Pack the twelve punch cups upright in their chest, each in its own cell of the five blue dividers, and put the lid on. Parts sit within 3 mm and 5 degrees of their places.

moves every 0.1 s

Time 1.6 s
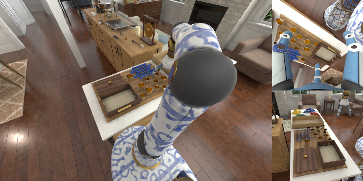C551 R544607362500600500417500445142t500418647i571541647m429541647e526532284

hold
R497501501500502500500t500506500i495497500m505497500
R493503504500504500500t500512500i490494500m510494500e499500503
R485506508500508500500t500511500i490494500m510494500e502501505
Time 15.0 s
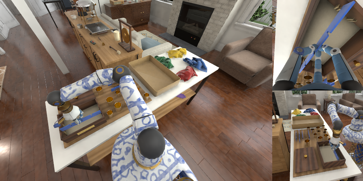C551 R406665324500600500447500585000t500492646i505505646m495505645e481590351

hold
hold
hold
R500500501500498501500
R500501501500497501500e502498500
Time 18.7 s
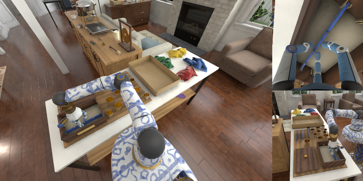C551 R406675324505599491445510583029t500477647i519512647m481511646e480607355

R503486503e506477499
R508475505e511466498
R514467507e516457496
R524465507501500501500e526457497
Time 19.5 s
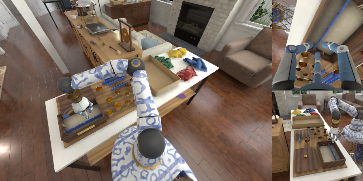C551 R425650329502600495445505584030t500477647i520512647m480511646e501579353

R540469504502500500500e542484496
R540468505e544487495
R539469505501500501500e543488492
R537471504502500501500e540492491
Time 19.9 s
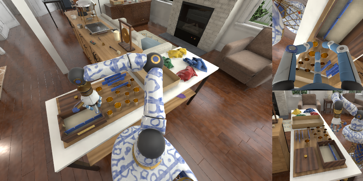C551 R442637331500600498445502584030t500477647i520512647m480511646e521572350

R533474504502500500500
R524481504
R515488502
R507494501500500500500
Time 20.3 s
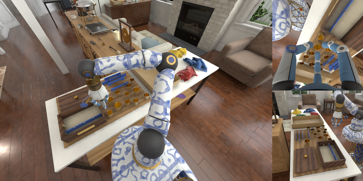C551 R453628332500600500445500584030t500477647i520512647m480511646e533570347

hold
hold
hold
R500499501
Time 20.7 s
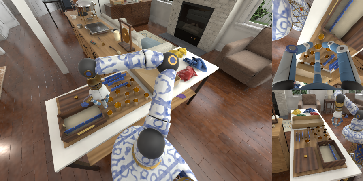C551 R454627332499600500445500584030t500477647i520512647m480511646e534570347

R501496502501500500500
R503492504501499501500e506494494
R505487507502499502500e511490489
R507482510503499503500e515486484
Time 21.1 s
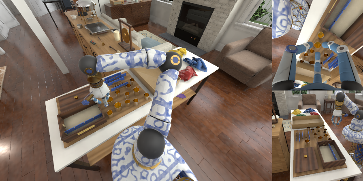C551 R455624334498600502444497583030t500477647i520512647m480511646e536568344

R509477512504499503500e518482479
R511472513505498504500e520478473
R512468513506497504500e520475467
R513465513508496503500e518473461
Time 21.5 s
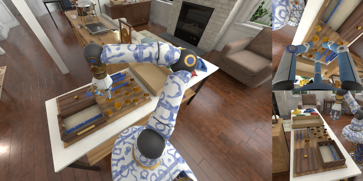C551 R459612340492599509442488581030t500477647i520512647m480511646e545559333

R513463511509495502500e514472455
R512463508509494500500e509471451
R510464506510493499500e502470447
R506467505510491497500e494471446
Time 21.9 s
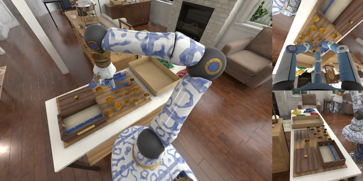C551 R465596344489597522435476573030t500477647i520512647m480511646e549546311

R502471504510490495500e484474447
R496476505509489493500e475476449
R492483506508489491500e466479455
R488491510506488489500e459482463
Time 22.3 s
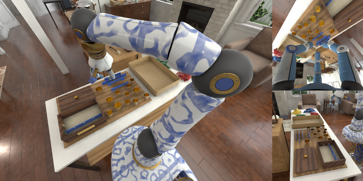C551 R464585347494594533422475558030t500477647i520512647m480511646e539535289

R485499514504487488500e453487473
R483508518501486488500e450491483
R484517523498486488500e449495495
R486524529496486489500e450499506
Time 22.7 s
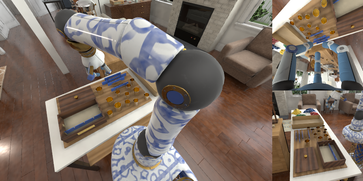C551 R457588355505594534409490539030t500477647i520512647m480511646e517531282

R489531532494487490500
R493536534492487493500
R497538535491488495500e468508529
R502540534490489497500e476510535
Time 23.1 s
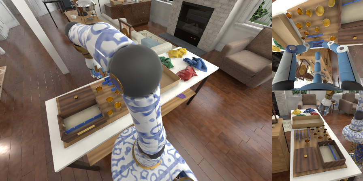C551 R453603369511597524402506521030t500477647i520512647m480511646e498534291

R506541533490490499500e483512537
R507539530491491501500e489513535
R509536527492492503500e494513534
R511533524493493504500e499513531
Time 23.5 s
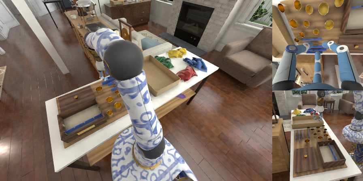C551 R456621382508599510400507506030t500477647i520512647m480511646e492540308

R511529520493494504500e502512528
R509524516495496504500e503511523
R508519513496497504500e504508517
R506513509497498503500e504506513
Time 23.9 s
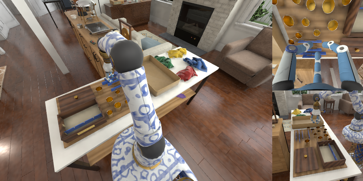C551 R460632389502600501400502498030t500477647i520512647m480511646e493545319

R504508506499499502500
R502503502500499501500
hold
R500500500
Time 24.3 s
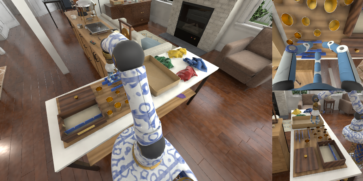C551 R461635391500600500400500497030t500477647i520512647m480511646e494546321

R500500500
hold
R499497503
R497494509501500501500
R493494521502500501500
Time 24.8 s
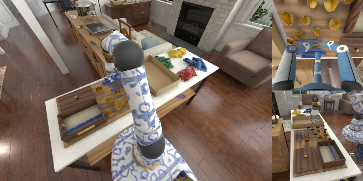C551 R461634392499600501400499497030t500477647i520512647m480511646e493546322

R489494534504500502500
R485497543505500503500
R484498548506500504500
R483503548506500504500
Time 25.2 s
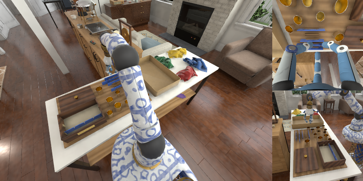C551 R455632410496600507400496496030t500477647i520512647m480511646e490556332

R483510548506500503500
R485521543505500503500
R487532537505500503500
R490541530505500503500
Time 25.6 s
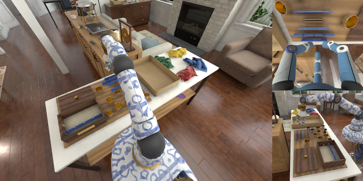C551 R448640429492599513400492496030t500477647i520512647m480511646e485575346

R493547522
R495550514502500501500
R497550509502500501500
R498542505
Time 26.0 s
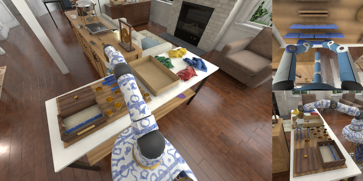C551 R446662436490598516401491496030t500477647i520512647m480511646e483589352

R499531502
R500520500
R500510500
R500504500
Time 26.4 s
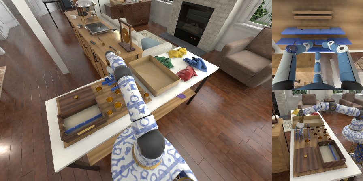C551 R446672437490598516401490496030t500477647i520512647m480511646e482593353

hold
hold
hold
hold
R500504500501501500500t500503500i497498500m503498500
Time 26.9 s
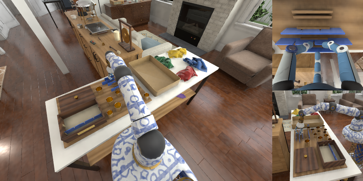C551 R445672437490598517401490496030t500477647i520512647m480511647e482593353

R499509501t500505500i496497500m504498500
R499513500t500505500i496497500m504498500
R499515500500500501500t500505500i495497500m504498500
R500512500t500505500i495497500m504497500
